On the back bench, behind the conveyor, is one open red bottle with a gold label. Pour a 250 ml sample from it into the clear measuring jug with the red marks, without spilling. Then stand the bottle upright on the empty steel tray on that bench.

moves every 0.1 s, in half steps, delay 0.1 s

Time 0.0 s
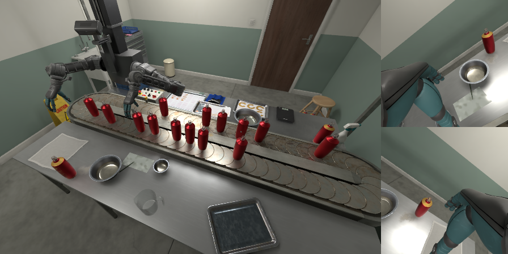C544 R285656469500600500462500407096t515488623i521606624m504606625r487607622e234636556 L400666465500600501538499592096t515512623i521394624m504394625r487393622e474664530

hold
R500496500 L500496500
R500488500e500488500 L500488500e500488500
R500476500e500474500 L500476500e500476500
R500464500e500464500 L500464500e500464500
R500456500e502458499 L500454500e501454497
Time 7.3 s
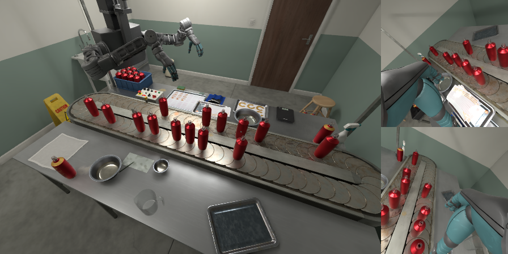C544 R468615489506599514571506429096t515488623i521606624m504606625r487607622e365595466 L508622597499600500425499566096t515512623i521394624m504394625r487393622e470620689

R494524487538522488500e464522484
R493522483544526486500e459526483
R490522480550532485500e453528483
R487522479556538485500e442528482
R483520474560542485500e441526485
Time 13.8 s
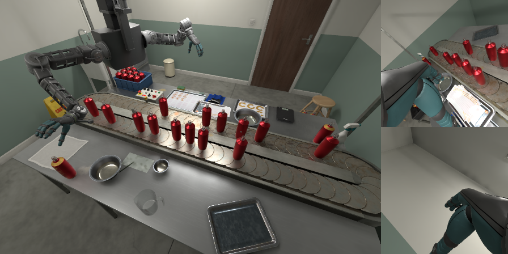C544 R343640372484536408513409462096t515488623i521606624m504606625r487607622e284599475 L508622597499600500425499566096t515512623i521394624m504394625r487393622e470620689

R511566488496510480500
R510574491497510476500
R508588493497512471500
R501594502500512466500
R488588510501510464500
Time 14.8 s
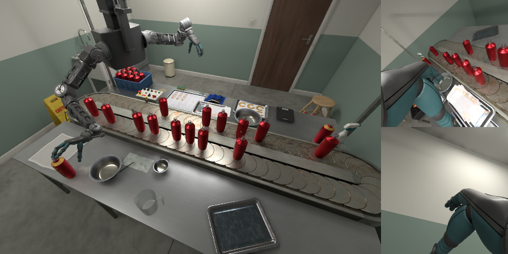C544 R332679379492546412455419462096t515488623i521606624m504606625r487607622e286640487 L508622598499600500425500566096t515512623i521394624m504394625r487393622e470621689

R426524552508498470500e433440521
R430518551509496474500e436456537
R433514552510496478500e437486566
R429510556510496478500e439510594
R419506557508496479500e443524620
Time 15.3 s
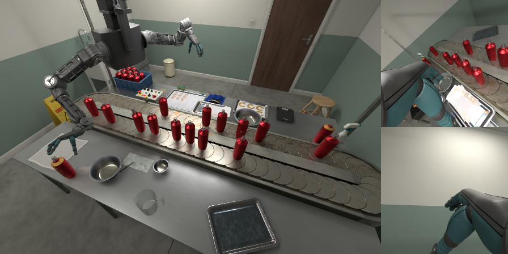C544 R313683394507554416438436454096t515488623i521606624m504606625r487607622e268633502 L508622598499600500425500566096t515512623i521394624m504394625r487393622e470621689

R412504559507494477500e452530641
R408504562507494477500e467532649
R408506562507494477500e485532645
R408512560509494474500e502530635
R410518560509494474500e515530623
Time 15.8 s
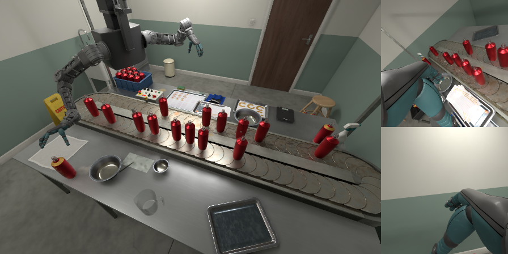C544 R289685410524557421429455446096t515488623i521606624m504606625r487607622e261640539 L508622598499600500425500566096t515512623i521394624m504394625r487393622e470621689

R409524558509492474500e527530607
R410532555509492474500e531528587
R414542552508492472500e530524564
R418552546508492472500e521518540
R424564538507494475500
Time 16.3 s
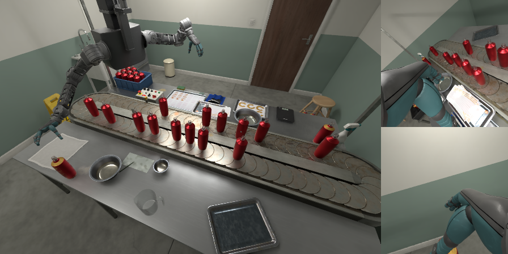C544 R266695426543555428424479438096t515488623i521606624m504606625r487607622e268646560 L508622598499600500425500566096t515512623i521394624m504394625r487393622e470621689

R432574530507494477500
R447588519506494479500
R461596504505494482500e527544452
R479596492503494484500e533550439
R490590487503496489500
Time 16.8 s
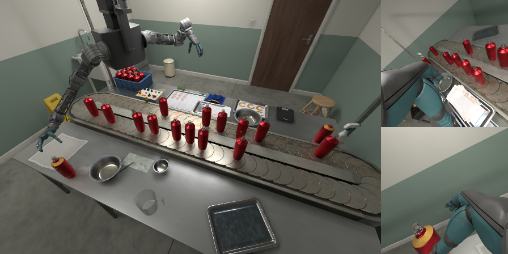C544 R254718430557548434426496433096t515488623i521606624m504606625r487607622e274656551 L508622598499600500425500566096t515512623i521394624m504394625r487393622e470620689

R497574484502498493500
R502556487503500497500
R501532491
hold
hold
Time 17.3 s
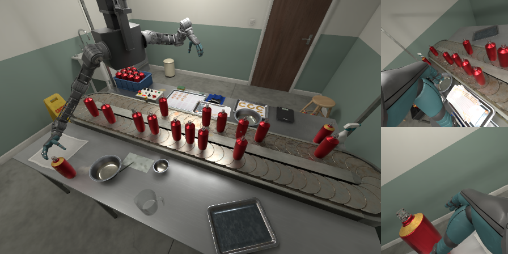C544 R254731427560547435427500432096t515488623i521606624m504606625r487607622e279661540 L508622598499600500425499566096t515512623i521394624m504394625r487393622e470620689

hold
R512512486
R525526473
R537536459
R544542453
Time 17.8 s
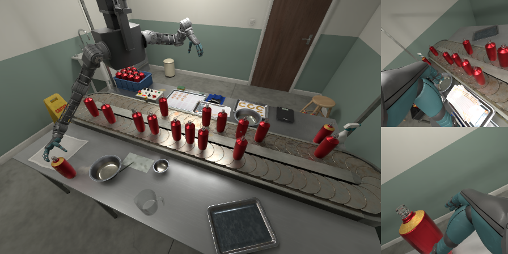C544 R259736422560547435427500432096t515488623i521606624m504606625r487607622e282664534 L508622598499600500425499566096t515512623i521394624m504394625r487393622e470621689

R548542447
R548542447
R542538453
R534530460
R525522471502500499500
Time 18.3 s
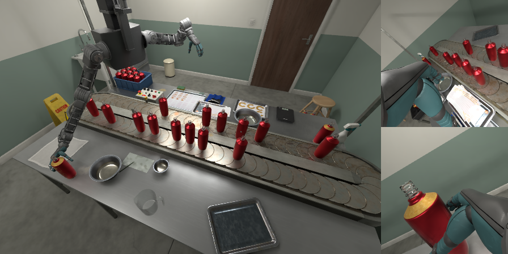C544 R271746409560547435427500432096t515488623i521606624m504606625r487607622e294666514 L508622597499600500425499566096t515512623i521394624m504394625r487393622e470620689

R517514480
R508508491
hold
hold
hold
Rt500505501i500496501m500495500r500495500
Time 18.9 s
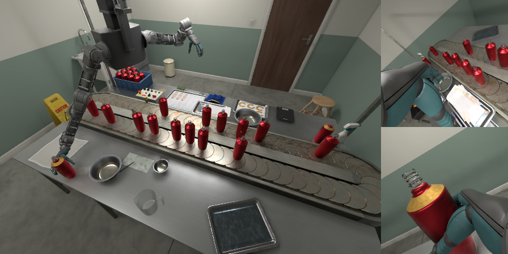C544 R273748406560547436427500432096t515488623i521606624m504606625r487607622e296665508 L508622598499600500425499566096t515512623i521394624m504394625r487393622e470621689

hold
Rt500505501i500493501m500495500r500495500
Rt500506500i500494500m500495500r500495500
Rt500506500i500495500m500495500r500495500
Rt500505500i500496500m500495500r500495500
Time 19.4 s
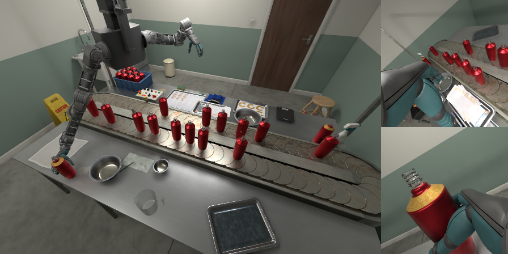C544 R273748406560547436427500432084t515498624i521596625m504598625r488598622e296665508 L508622598499600500425499566096t515512623i521394624m504394625r487393622e470621689

Rt500505500i500495500m500495500r500495500
Rt500506500i500495500m500495500r500495500
Rt500506500i500499500m500495500r500495500
Rt500505500i500501500m500501500r500495500
Rt500506500i500496500m500498500r500495500
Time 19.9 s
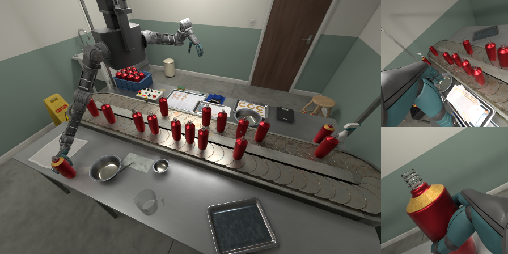C544 R273748406560547436427500432074t515504624i521593625m504594625r488591622e296665508 L508622598499600500425499566096t515512623i521394624m504394625r487393622e470621689

Rt500519500i500488501m500494500r500497500
Rt501531497i500482500m500489499r500496500
Rt502535495i499482499m500489499r500495500
R500498500t502536495i499482499m500489499r500494500
R497488499500498500500m500489499
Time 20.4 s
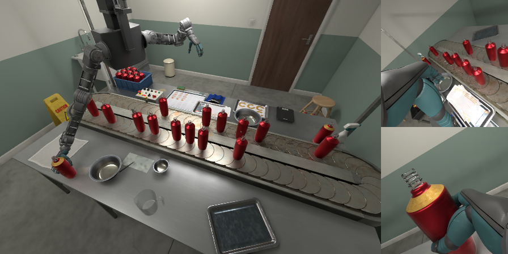C544 R274748406560547436427500432070t516505624i521589625m504592625r487591621e296665509 L508622598499600500425500566096t515512623i521394624m504394625r487393622e470621689

R497476499500494500500
R497454497497488499500
R498436492497482499500
R498416494498478501500e440480544
R499406496500474500500e435466539
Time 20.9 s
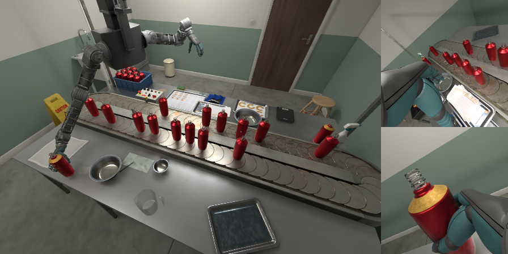C544 R273736407568547443436500423070t514505624i520589625m503592625r487591621e286663519 L508622598499600500425499566096t515512623i521394624m504394625r487393622e470620689

R497402497500472500500e432454523
R498404494500472500500e434448510
R501410496500474500500e442450503
R501422497500476500500e455454497
R499436498497480499500e470462492
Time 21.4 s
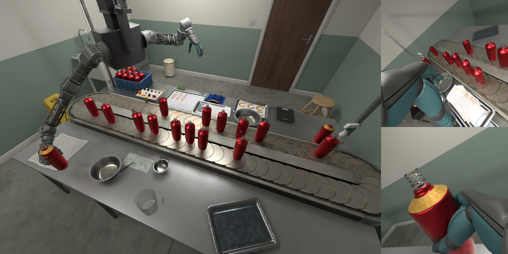C544 R274713407579548462456501410070t514505624i520589625m503592625r487591621e271651522 L508622598499600500425499566096t515512623i521394624m504394625r487393622e470621689

R499450496497486499500
R499470496500492500500
hold
hold
hold
